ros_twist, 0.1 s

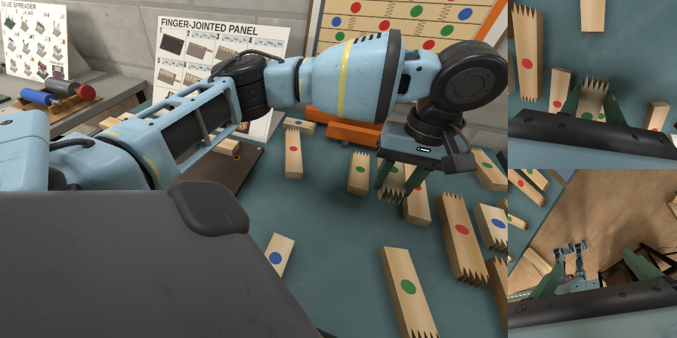R 305 -306 1158, 0 0 -100, 0 -100 0, 110. L 559 163 928, 0 0 -100, -58 81 -1, 39. Base. Head 57 44. Camera 181 69 1244, 39 61 -69, 84 -54 0

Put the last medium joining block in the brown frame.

right_twist: {linear: {x: 0.000, y: 0.000, z: 0.000}, angular: {x: 0.00, y: 0.00, z: 0.00}}
right_gripper: {position: 0.110}
left_twist: {linear: {x: -0.123, y: 0.170, z: 0.045}, angular: {x: 0.00, y: -0.01, z: 0.74}}
left_gripper: {position: 0.033}
cmd_vel: {linear: {x: 0.000, y: 0.000}, angular: {z: 0.00}}
head: {pan: 0.00, tilt: 0.00}
